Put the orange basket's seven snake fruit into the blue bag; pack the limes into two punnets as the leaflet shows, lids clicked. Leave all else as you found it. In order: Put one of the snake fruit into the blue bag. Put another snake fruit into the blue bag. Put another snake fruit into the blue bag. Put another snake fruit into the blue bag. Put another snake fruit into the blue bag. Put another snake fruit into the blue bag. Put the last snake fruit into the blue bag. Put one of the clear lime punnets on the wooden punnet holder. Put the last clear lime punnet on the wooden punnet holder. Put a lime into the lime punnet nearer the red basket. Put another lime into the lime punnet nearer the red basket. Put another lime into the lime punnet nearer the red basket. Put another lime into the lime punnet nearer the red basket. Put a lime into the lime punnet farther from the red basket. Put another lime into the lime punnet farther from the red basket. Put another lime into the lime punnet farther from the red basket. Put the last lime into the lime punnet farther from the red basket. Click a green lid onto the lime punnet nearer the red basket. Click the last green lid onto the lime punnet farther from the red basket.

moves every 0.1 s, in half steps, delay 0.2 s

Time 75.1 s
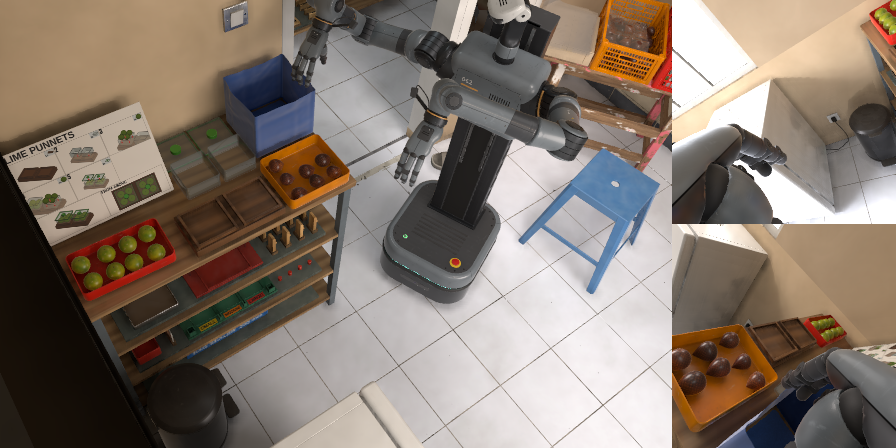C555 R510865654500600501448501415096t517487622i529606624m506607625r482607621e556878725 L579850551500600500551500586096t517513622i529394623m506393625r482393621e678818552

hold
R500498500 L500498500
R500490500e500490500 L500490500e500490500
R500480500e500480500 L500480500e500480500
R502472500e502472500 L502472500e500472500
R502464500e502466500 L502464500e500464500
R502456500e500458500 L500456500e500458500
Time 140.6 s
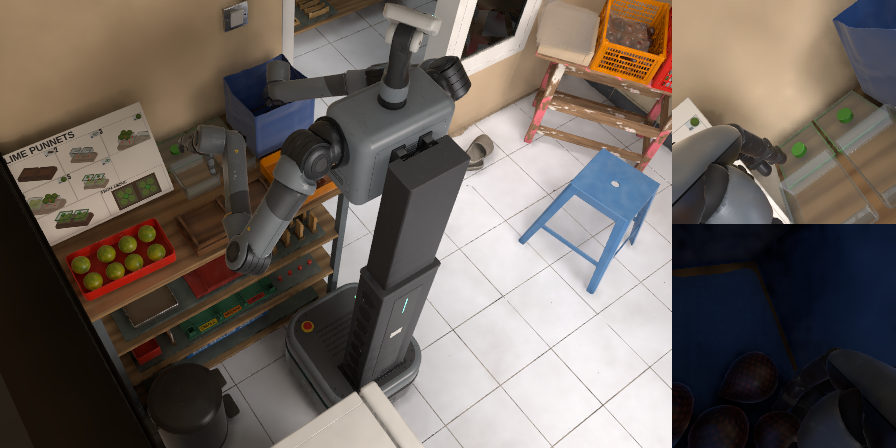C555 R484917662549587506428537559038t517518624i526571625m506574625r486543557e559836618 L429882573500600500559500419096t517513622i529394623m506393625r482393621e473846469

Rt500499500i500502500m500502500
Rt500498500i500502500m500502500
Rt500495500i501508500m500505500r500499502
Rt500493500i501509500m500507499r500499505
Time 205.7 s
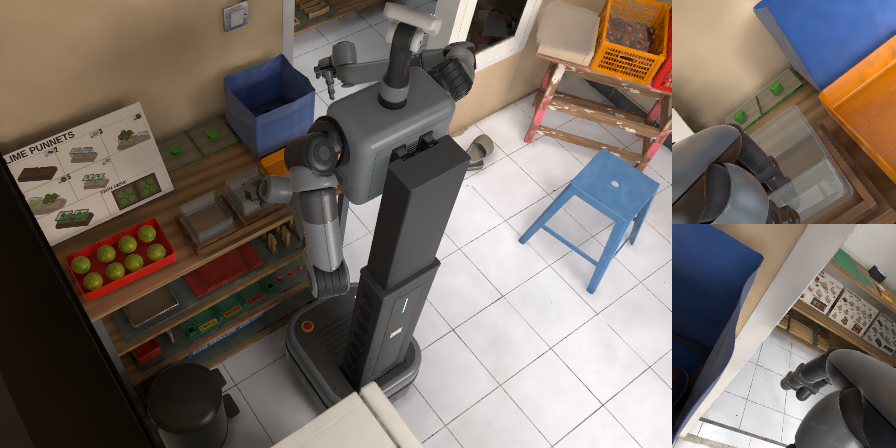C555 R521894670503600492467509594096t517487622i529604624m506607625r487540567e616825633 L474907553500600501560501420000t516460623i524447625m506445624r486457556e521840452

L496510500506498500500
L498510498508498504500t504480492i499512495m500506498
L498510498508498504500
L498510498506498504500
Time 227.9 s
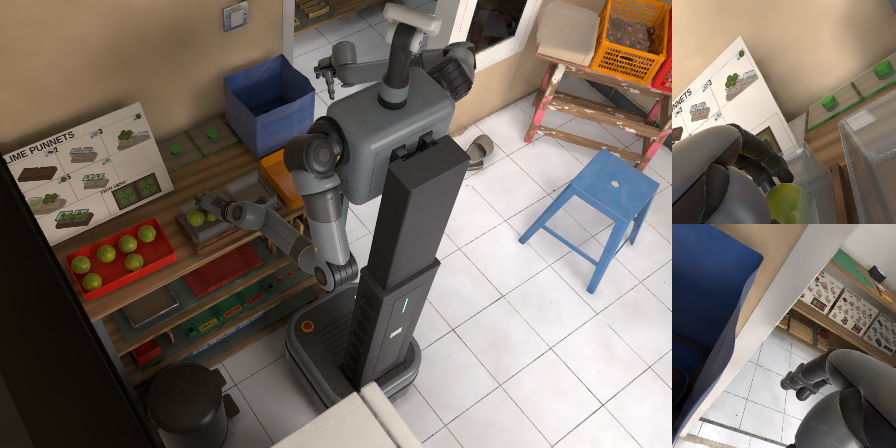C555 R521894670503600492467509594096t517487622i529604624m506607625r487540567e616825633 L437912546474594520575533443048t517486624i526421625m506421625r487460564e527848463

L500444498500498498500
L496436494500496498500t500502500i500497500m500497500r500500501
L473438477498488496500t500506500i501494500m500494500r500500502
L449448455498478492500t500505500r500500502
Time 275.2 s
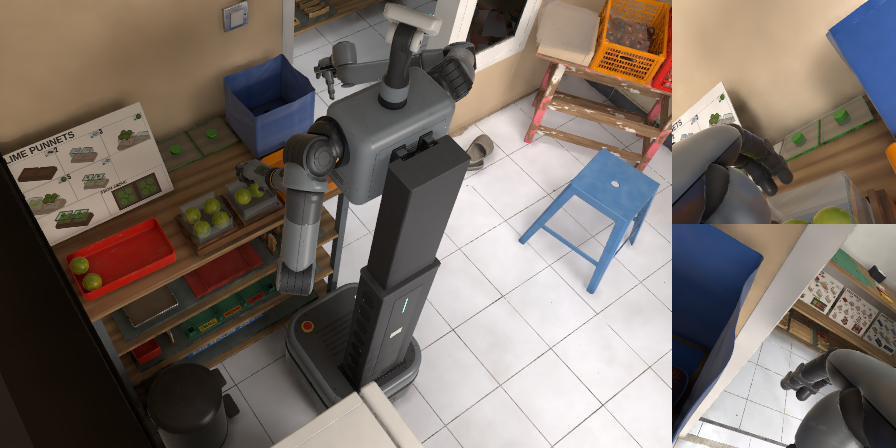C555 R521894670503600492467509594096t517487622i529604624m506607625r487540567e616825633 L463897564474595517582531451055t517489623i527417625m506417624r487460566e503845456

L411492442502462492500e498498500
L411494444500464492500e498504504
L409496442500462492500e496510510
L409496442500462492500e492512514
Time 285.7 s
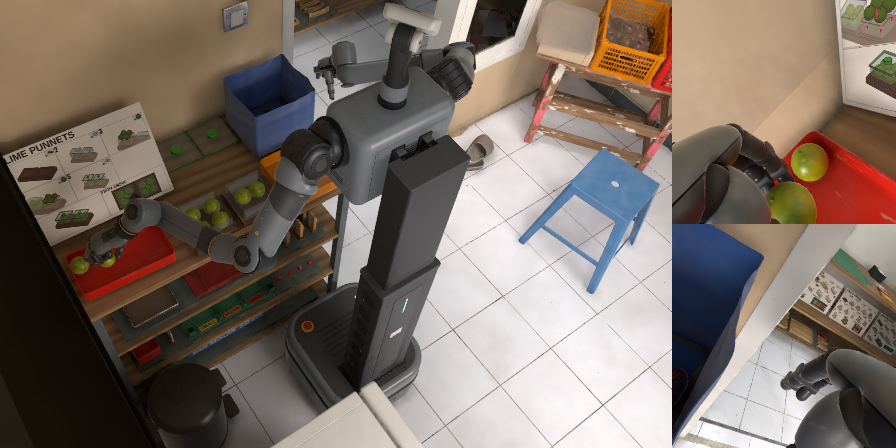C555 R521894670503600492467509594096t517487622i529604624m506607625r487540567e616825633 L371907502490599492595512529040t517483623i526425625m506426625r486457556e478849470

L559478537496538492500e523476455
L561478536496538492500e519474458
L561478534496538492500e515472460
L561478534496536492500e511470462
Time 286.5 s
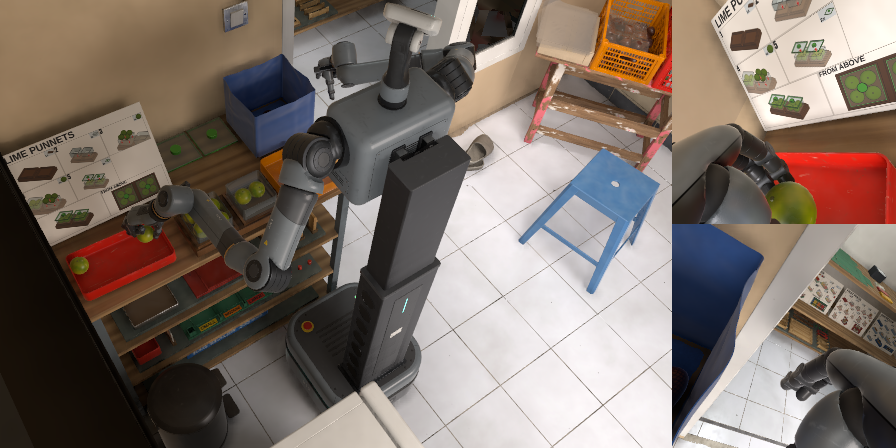C555 R521894670503600492467509594096t517487622i529604624m506607625r487540567e616825633 L398897518495599489596501473040t517483623i526425625m506426625r486457556e486837452

L563484536496538492500
L563484536496536492500
L561484536496536492500e484462482
L563486536496538492500
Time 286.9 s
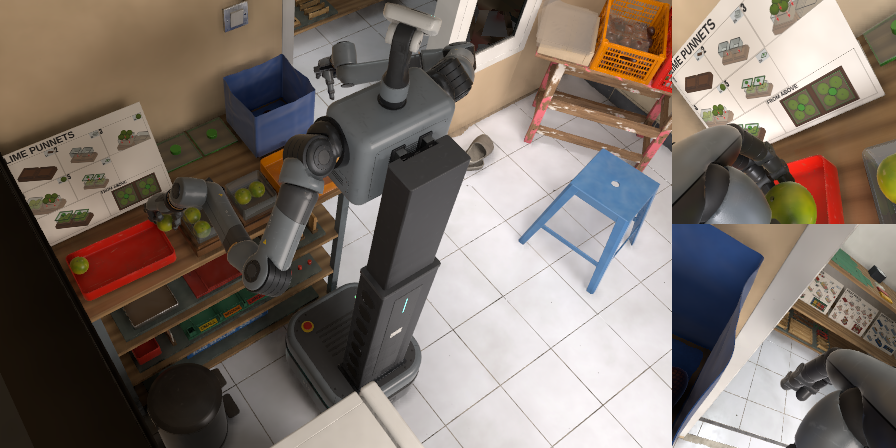C555 R521894670503600492467509594096t517487622i529604624m506607625r487540567e616825633 L411893526497599486585495447040t517483623i526425625m506426625r486457556e485830447

L563488536496536492500
L561488536496536492500
L563488536496536492500
L563490536496536492500
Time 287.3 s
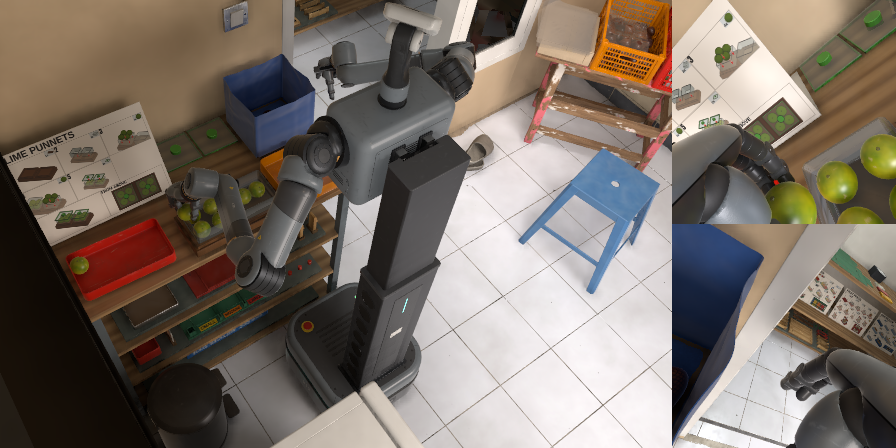C555 R521894670503600492467509594096t517487622i529604624m506607625r487540567e616825633 L425891534498598482566488426040t517483623i526425625m506426625r486457556e481823445

L563492536494538492500
L561494536496538492500
L563498536496536492500
L563500536496536492500
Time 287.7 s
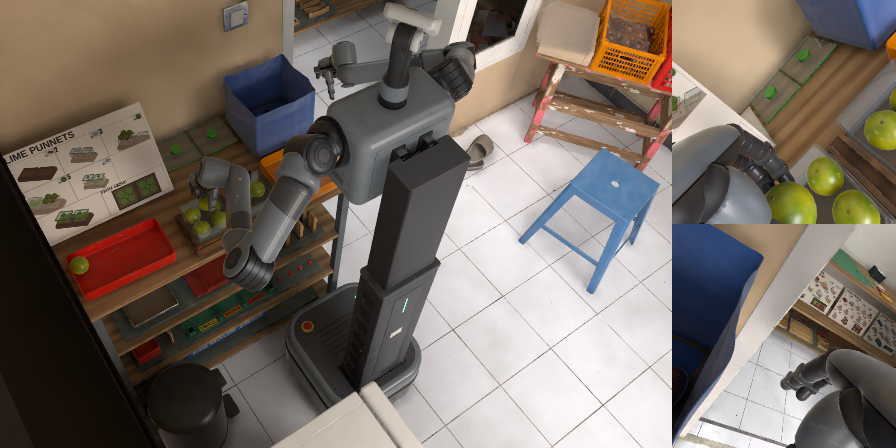C555 R521894670503600492467509594096t517487622i529604624m506607625r487540567e616825633 L439889542498598479542482411040t517483623i526425625m506426625r486457556e474818446

L563502536496536492500
L563508536496536492500
L561518536496536492500
L559526535496538492500
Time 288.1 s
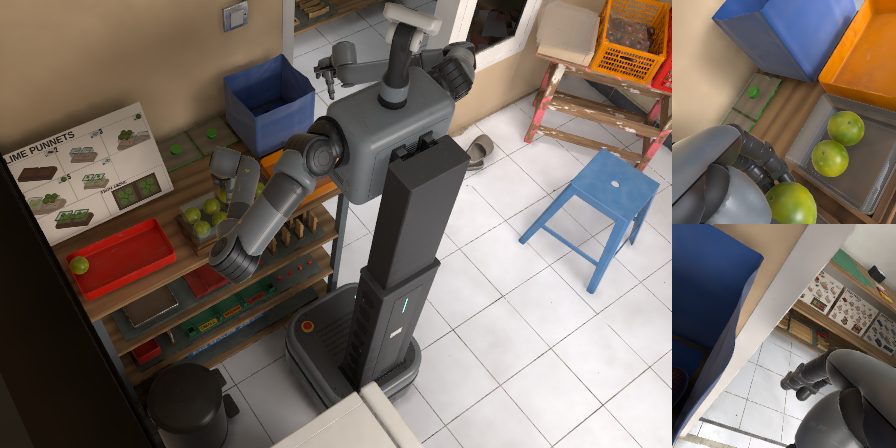C555 R521894670503600492467509594096t517487622i529604624m506607625r487540567e616825633 L453890550497597476515477404040t517483623i526425625m506426625r486457556e465818451

L547540527496536492500
L530556519496532494500
L516562510498522494500t500487498i500506499
L506558504500510498500
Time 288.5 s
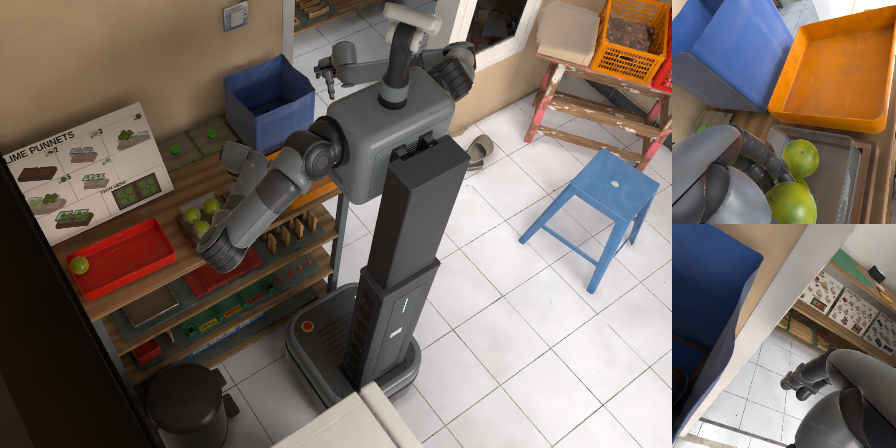C555 R521894670503600492467509594096t517487622i529604624m506607625r487540567e616825633 L463899556495596473488472405040t517483623i526425625m506426625r486457556e459823460

L502550498
L500540494t500488498i500505499m500506498
L500524494t500494499i500502499m500503499
Lt501500500i500499500m500499500
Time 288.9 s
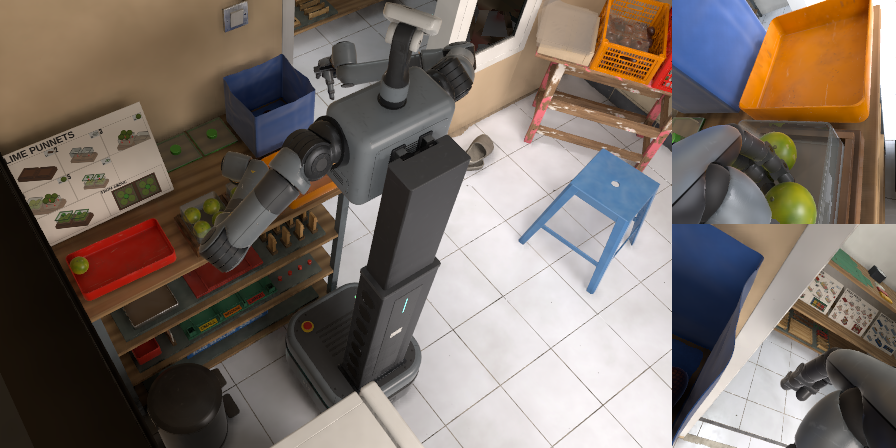C555 R521894670503600492467509594096t517487622i529604624m506607625r487540567e616825633 L464910555495596473483472405040t516483623i526426625m506426625r486457556e460828462

Lt501501500i500498500
Lt501502500i500497500m500498500
Lt501502500i500496500m500497500
Lt501503500i500495500m500496500
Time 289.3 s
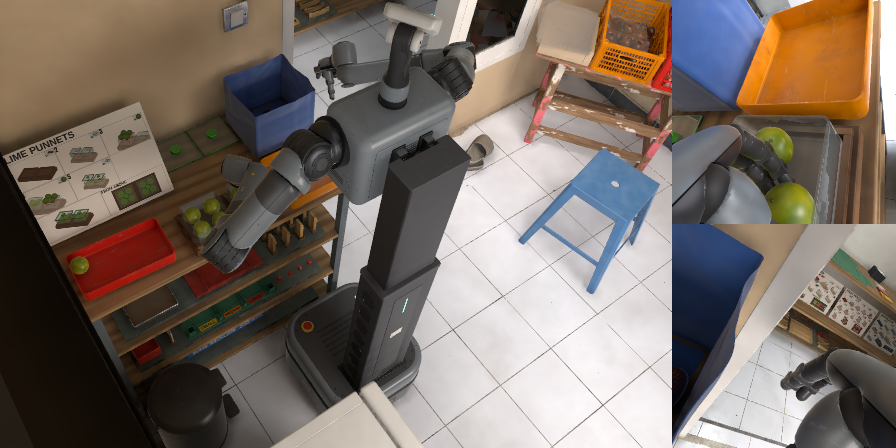C555 R521894670503600492467509594096t517487622i529604624m506607625r487540567e616825633 L464911556495596473483473405042t516484623i526426625m506425625r486457556e461828462

Lt501504500i501494500m500496500
Lt501505500m500496500
Lt501506500i501494500
L502506496i501493500m500496500
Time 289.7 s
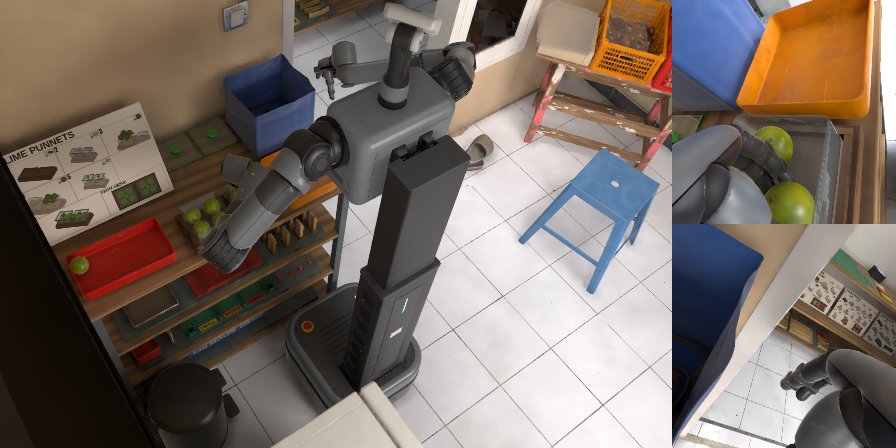C555 R521894670503600492467509594096t517487622i529604624m506607625r487540567e616825633 L463911556495596473483473405044t517484623i526424625m506423625r486457556e461828462

Lt501507500
Li501492500
Lt500508499
Lt500509499i501492500
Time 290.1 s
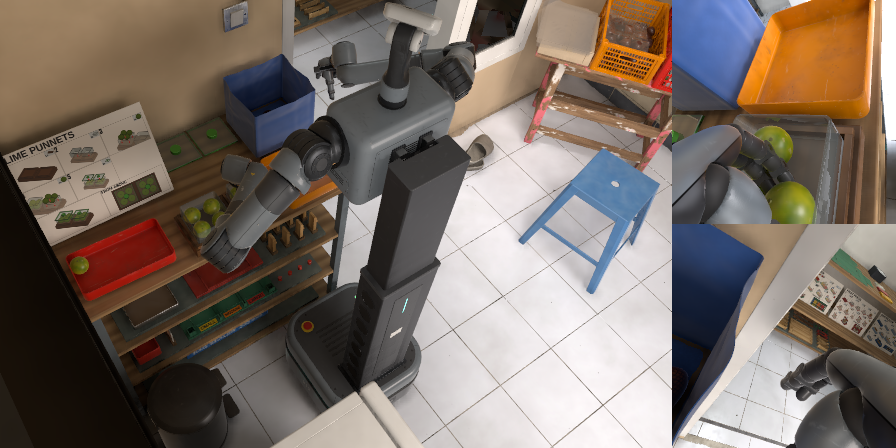C555 R521894670503600492467509594096t517487622i529604624m506607625r487540567e616825633 L463911556495596473483473405045t517484624i526424625m506422625r486457556e461828462

Li501491500
Lt499511500
Lt499513500i501490500
Lt499513500
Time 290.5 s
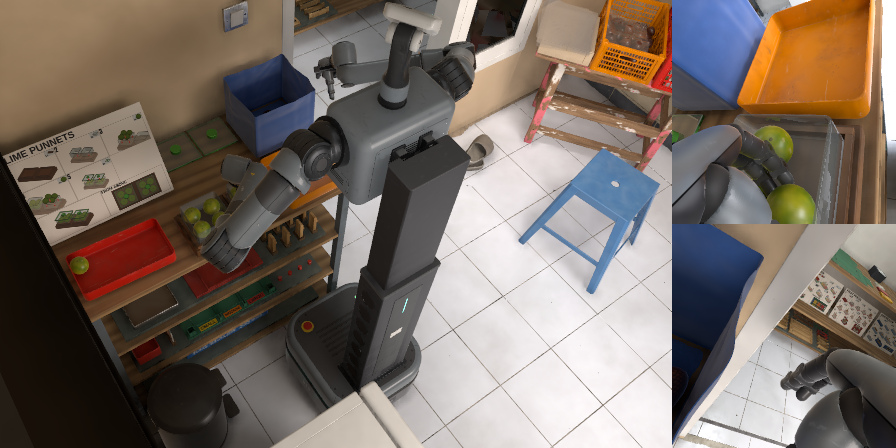C555 R521894670503600492467509594096t517487622i529604624m506607625r487540567e616825633 L463911556495596473483473405044t518483623i526423625m506421625r486457556e461828462

Lt499514500i501489500
Lt499514500
Lt499515500i501488500m500498501
hold
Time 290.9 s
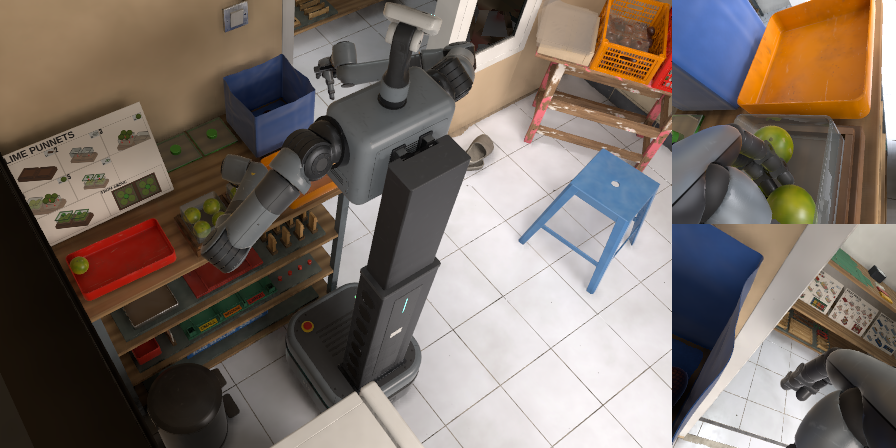C555 R521894670503600492467509594096t517487622i529604624m506607625r487540567e616825633 L463911556495596473484473405046t517485623i526423625m506421625r486457556e461828462

Lt498515499
Li501489499m500499500
Lt498515499
hold
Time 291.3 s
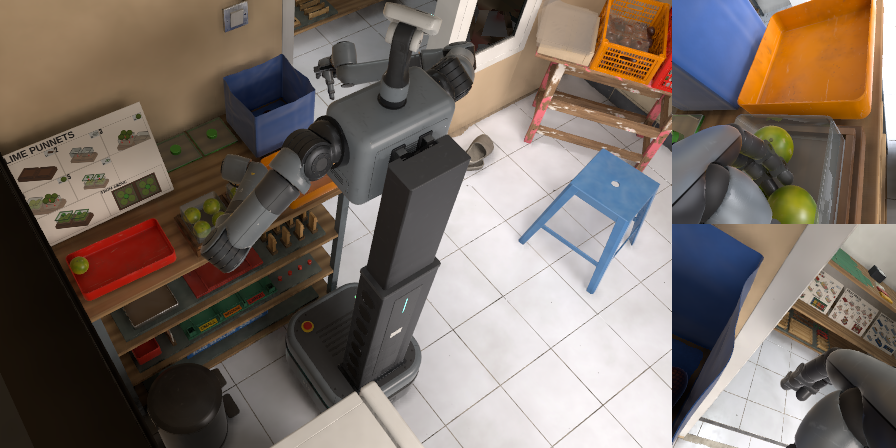C555 R521894670503600492467509594096t517487622i529604624m506607625r487540567e616825633 L463911556495596473484473405048t518486624i526421625m506421625r486457556e461828462

L504506492500502498500t497515499m500499500
hold
hold
Lt497515498
hold
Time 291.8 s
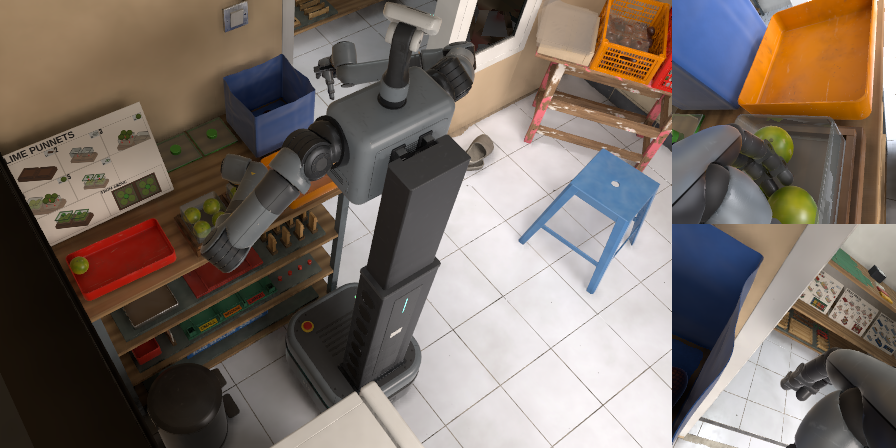C555 R521894670503600492467509594096t517487622i529604624m506607625r487540567e616825633 L463911556495596473484472405048t518486624i526421625m506421625r486457556e461828463

Lt497516498
Lm500500499
Lt496517498
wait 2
Lt496516498
Li501488500m500498501
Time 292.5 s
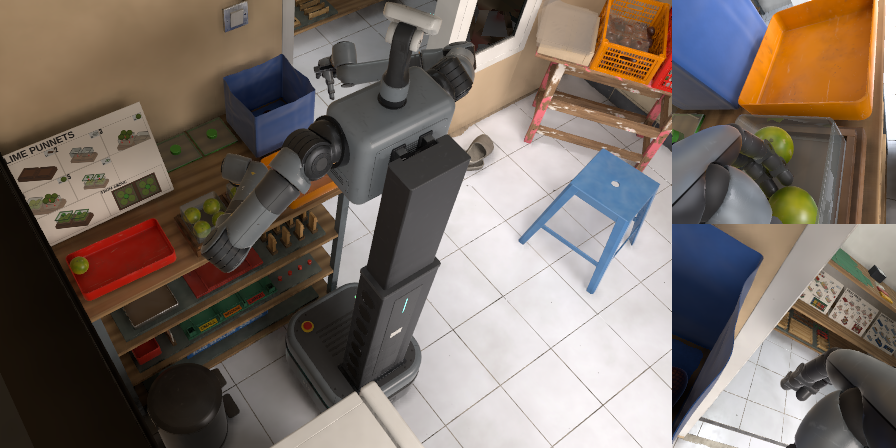C555 R521894670503600491467509594096t517487622i529604624m506607625r487540567e616825633 L463911556495596473484472405047t517486623i526422625m506422624r486457556e461829463

Lt496515497
Lt496514497
hold
hold
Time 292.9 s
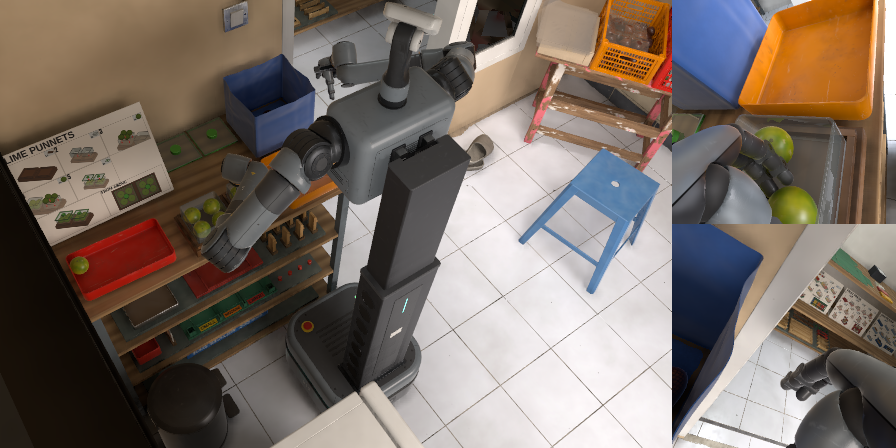C555 R521894670503600491467509594096t517487622i529604624m506607625r487540567e616825633 L463910556495596473484472405047t517485622i526421625m506422625r486457556e461829463

Li501489499
L502508492
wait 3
L502504492
L502488494
L500468496
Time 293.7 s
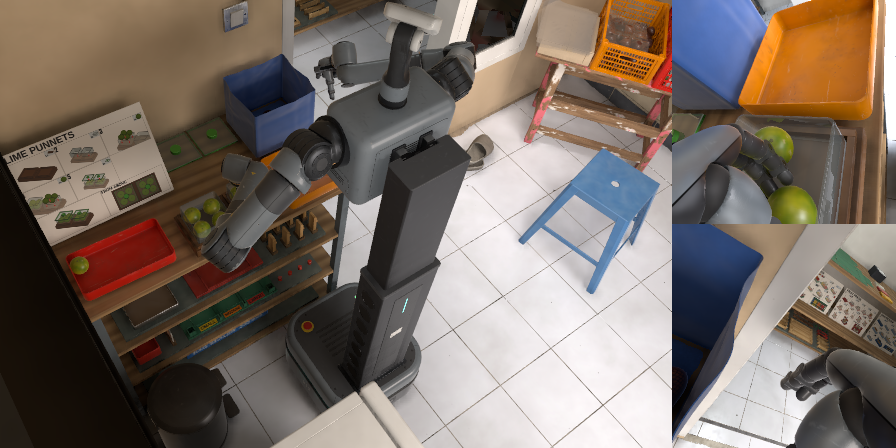C555 R521894670503600491467509594096t517487622i529604624m506607625r487540567e616825633 L463910556495596473485472405046t517484621i526421625m506422625r486457556e461829463

L498450498502500500500t497514499i501491499
L494440496500494500500t499510500i500498500m500494500r500502507
L478444489502482502500t501502501i500504500
L460454481502472504500t502495503
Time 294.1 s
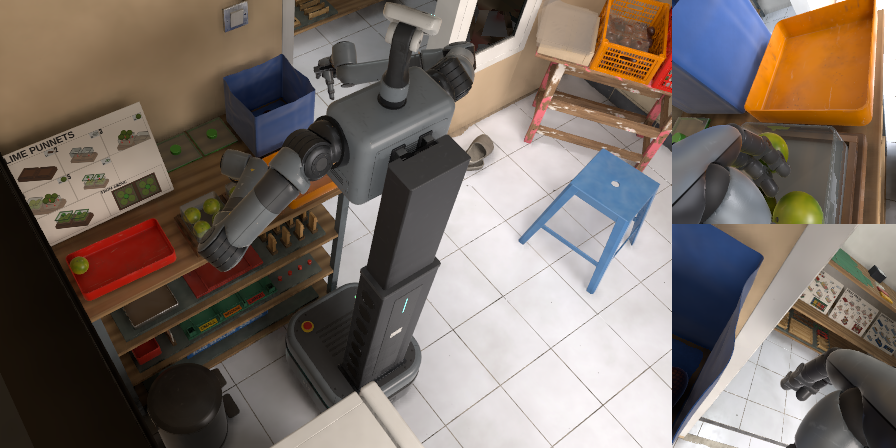C555 R521894670503600492467509594096t517487622i529604624m506607625r487540567e616825633 L463903556495596473485473405066t514497620i528410624m506420625r486458557e458823461

L445468477502466504500t502492502i500504500m500499499r500500505
L439478476502464504500t502492501
L435484472502464504500t501496501r500500503
L433488472502464504500
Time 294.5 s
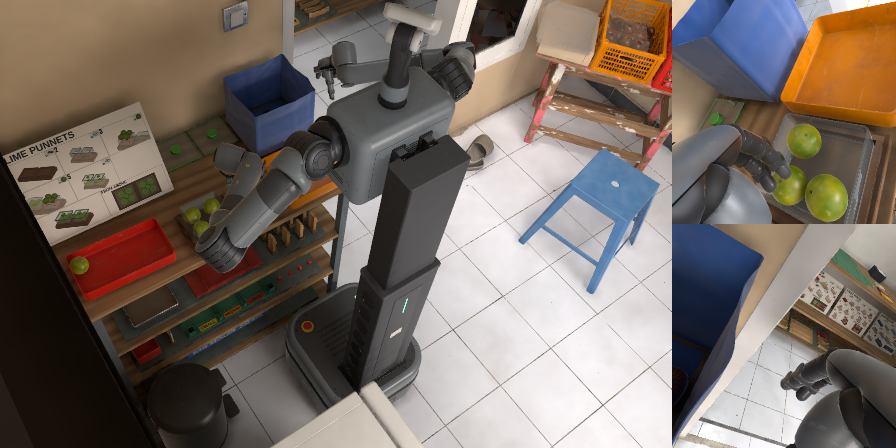C555 R521894670503600492467509594096t517487622i529604624m506607625r487540567e616825633 L454893552499597474507474404062t516494623i527414624m506415625r487460565e461817454

L435492474502464506500
L435494474502464506500
L435496472502466506500
L435498472504466506500
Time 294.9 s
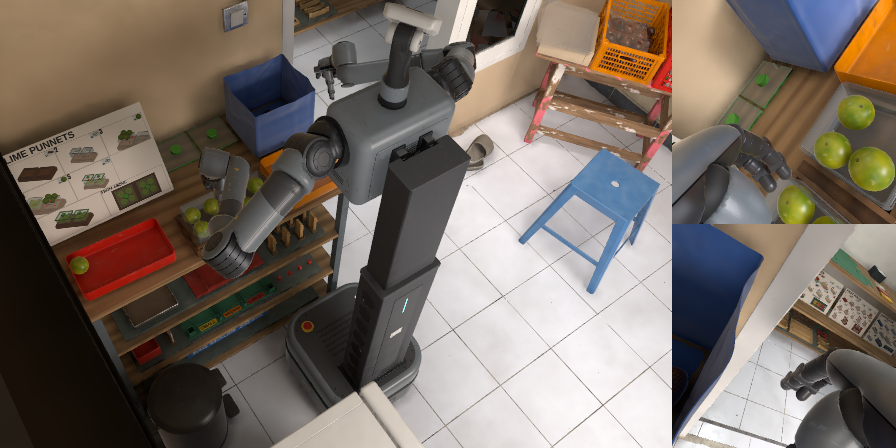C555 R521894670503600492467509594096t517487622i529604624m506607625r487540567e616825633 L440891546503597477534477409060t517491624i527415624m506415624r487459567e466816450

L435498472504464504500
L435498472502464504500
L435500472502464506500
L435500474502466506500
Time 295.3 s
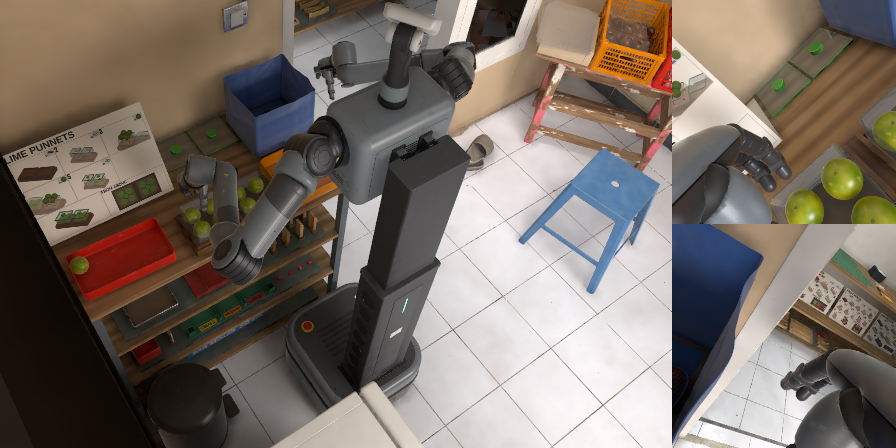C555 R521894670503600492467509594096t517487622i529604624m506607625r487540567e616825633 L425890540505598481558481421060t517491624i527415624m506415624r487459567e470819449

L433500474502466506500
L435502474502464506500
L435502472502464504500
L435502472502466504500
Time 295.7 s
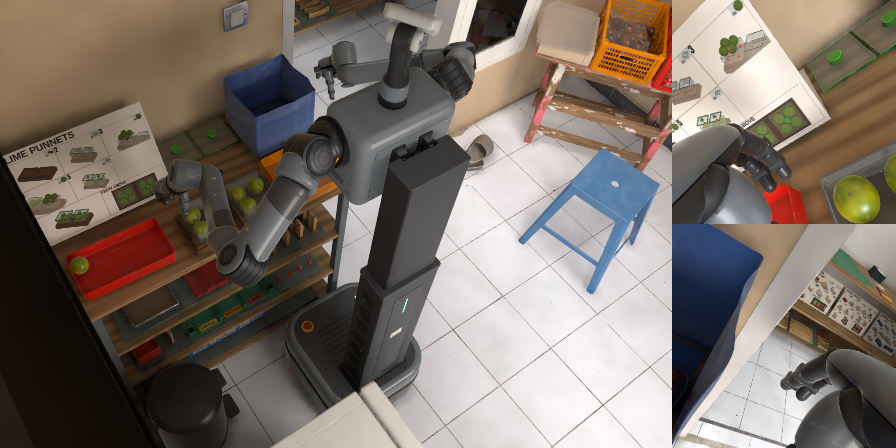C555 R521894670503600492467509594096t517487622i529604624m506607625r487540567e616825633 L411890534506599484578485439060t517491624i527415624m506415624r487459567e472824450

L435502474502466506500
L435504474502464506500
L435504474504464506500e489518520
L435504472504464506500
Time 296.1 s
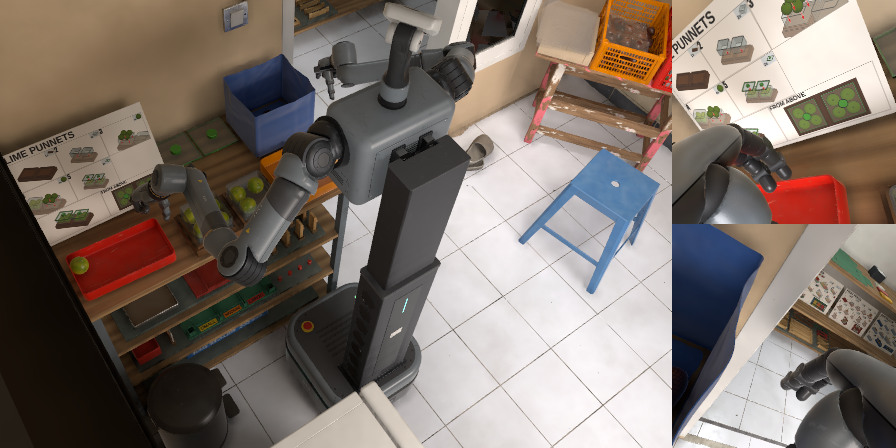C555 R521894670503600492467509594096t517487622i529604624m506607625r487540567e616825633 L396891528507599488592489462060t517491624i527415624m506415624r487459567e471829454

L435504472502464506500
L437504474502466504500
L437504474502466504500
L435504474502464506500
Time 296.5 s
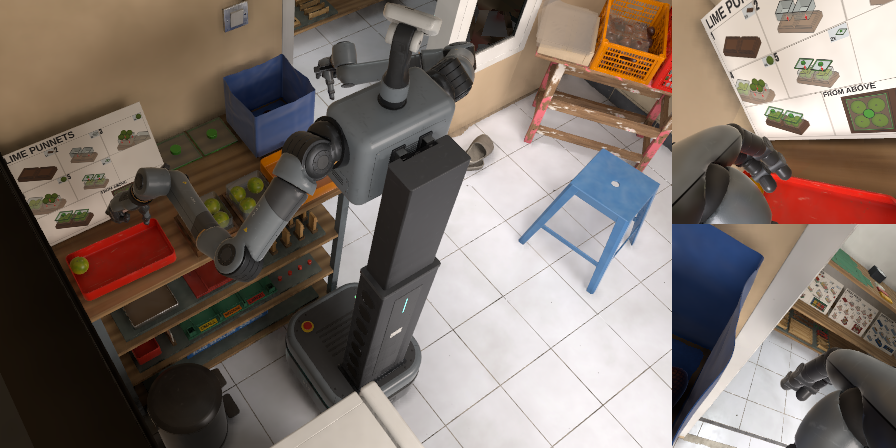C555 R521894670503600492467509594096t517487622i529604624m506607625r487540567e616825633 L382892521506600493599493489060t517491624i527415624m506415624r487459567e467833460

L435506474502464506500
L437506474502466506500
L435506472502466506500
L435506474502464506500e467502545
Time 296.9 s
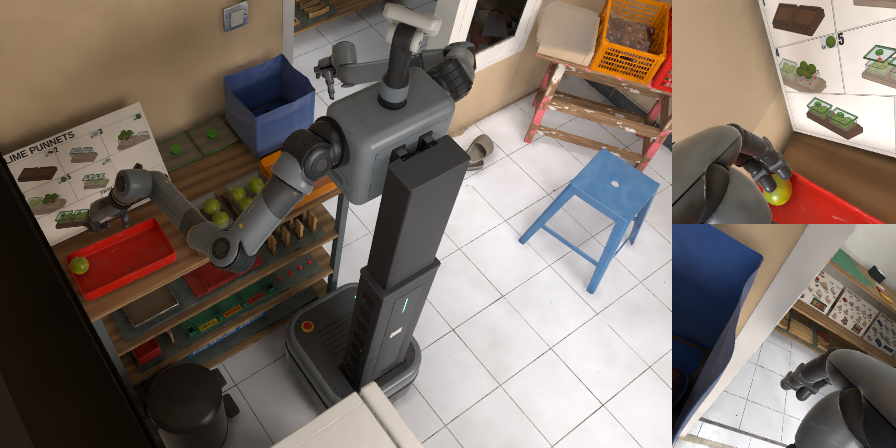C555 R521894670503600492467509594096t517487622i529604624m506607625r487540567e616825633 L368893516505600496599496515059t517491624i527415624m506415624r487459567e462837469

L439506474502466506500
L443504475502470506500
L456504481502476504500
L470502489500482504500
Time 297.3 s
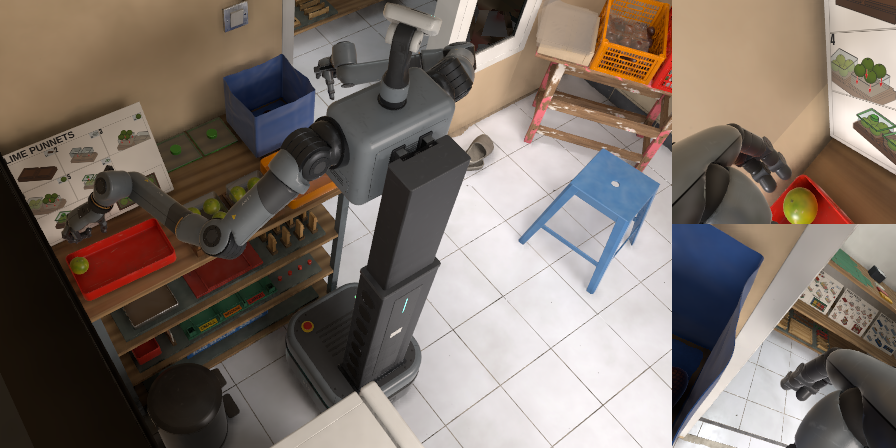C555 R521894670503600492467509594096t517487622i529604624m506607625r487540567e616825633 L354894509502600499591499540059t517491624i527415624m506415624r487459567e455837479

L486500494
hold
L500498498500500500500
hold
